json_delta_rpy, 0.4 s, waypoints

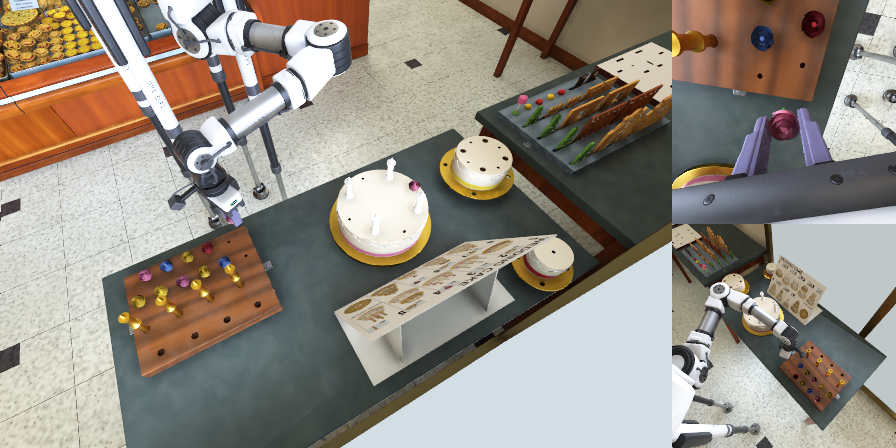R 585 -217 159, 0 1 -100, -99 -14 0, 29. Base. Camera 1110 -323 825, -42 35 -84, 68 73 -3

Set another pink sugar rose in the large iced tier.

{"arm": {"position": {"x": 101.3, "y": 105.1, "z": 55.4}, "rotation": {"roll": 0.2, "pitch": 0.1, "yaw": 0.4}, "grip": 0.24}, "base": {"forward": -0.1, "left": 0.0, "turn_left": 0.0}}
